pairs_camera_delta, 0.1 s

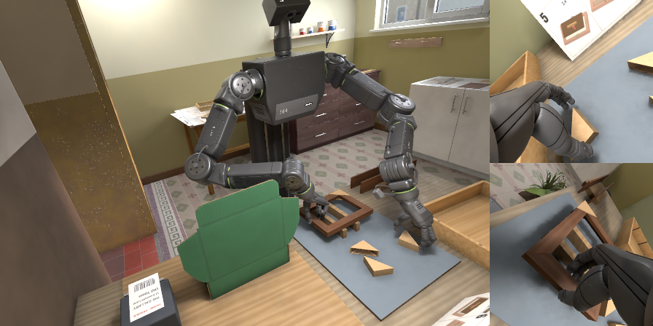R 229 187 852, 4 97 23, 89 -14 44, 18, tips 13 24 104, 20 54 105, 5 55 105, -9 36 47, -18 35 43. L 477 212 745, 6 84 54, -53 -43 73, 64, tips 12 -1 104, 20 -78 106, 5 -77 105, -8 -34 55, -18 -33 49. Base. Camera 1442, -13 -89 -43

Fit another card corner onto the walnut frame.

R: position x=+0 y=+0 z=+0 rotation rx=+0.1 ry=+0.0 rz=+0.0 grip=-15 thumb thumb_x=+2 thumb_y=+23 thumb_z=-9 index index_x=-3 index_y=-13 index_z=-5 middle middle_x=-1 middle_y=-12 middle_z=-5 ring ring_x=+0 ring_y=+0 ring_z=+0 little little_x=+1 little_y=-1 little_z=+1 | L: position x=+2 y=+17 z=+9 rotation rx=-0.1 ry=+0.0 rz=-0.1 grip=+1 thumb thumb_x=+0 thumb_y=+0 thumb_z=+0 index index_x=+0 index_y=+0 index_z=+0 middle middle_x=+0 middle_y=+0 middle_z=+0 ring ring_x=+0 ring_y=+0 ring_z=+0 little little_x=+0 little_y=+0 little_z=+0 | base forward=+0 left=+0 turn_left=+0.0
